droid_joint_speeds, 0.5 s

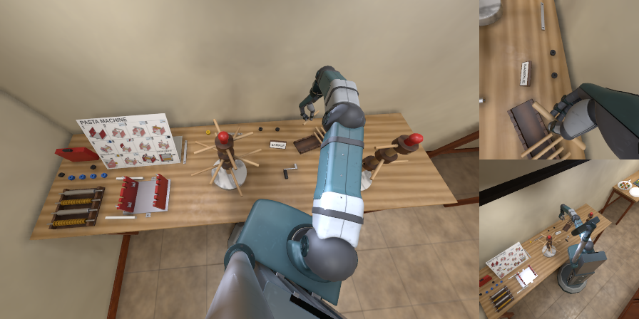R joints -13 70 44 66 -57, 688 126 1022, -21 -56 -80, 28 75 -60, 7, tips 16 35 124, 24 57 126, 7 57 125. Torso joints 807. Base. Camera -5 201 1736, 38 19 -90, 45 -89 0

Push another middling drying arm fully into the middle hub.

[0.26, 0.00, -0.03, 0.07, 0.83, 1.00, 0.000, 0.000, 0.000, 0.000, 0.000, 0.000, 0.000, 0.000, 0.000, 0.000, 0.000, 0.000, 0.000]
